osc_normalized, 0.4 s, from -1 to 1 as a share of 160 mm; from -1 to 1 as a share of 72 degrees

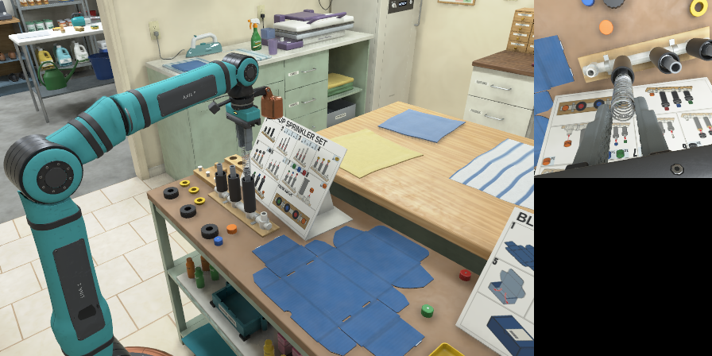R 614 -140 268, 0 0 -100, 38 92 0, 25. Base. Camera -327 -784 793, 74 45 -49, 50 -87 -4

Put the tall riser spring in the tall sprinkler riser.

[-0.002, 0.000, -0.315, 0.000, 0.000, 0.000, 0.72, 0.000, 0.000, 0.000]
